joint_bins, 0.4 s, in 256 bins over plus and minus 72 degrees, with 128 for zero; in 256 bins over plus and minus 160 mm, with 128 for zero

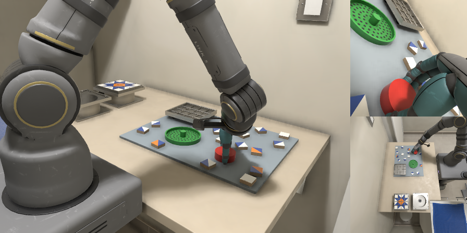R joints 25 25 -15 124 81 47 -135, 423 -131 26, 12 6 -99, 86 49 13, 44, tips 13 5 104, 18 62 105, 3 61 105. Torso joints 572. Base. Camera -130 -400 346, 74 57 -36, 62 -78 3

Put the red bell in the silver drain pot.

117 115 133 131 118 124 143 91 128 128 128 128 128 128 128 128 128 128 128 128 128
